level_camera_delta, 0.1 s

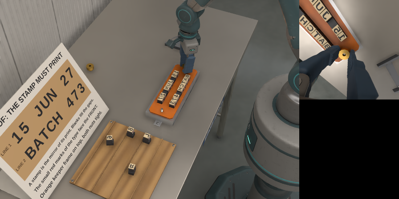R 136 1079 1115, -1 100 0, -22 0 98, 27. Base. Camera 1129, 0 76 66, 100 0 0

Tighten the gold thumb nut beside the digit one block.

R505500500500544499488 B500500500
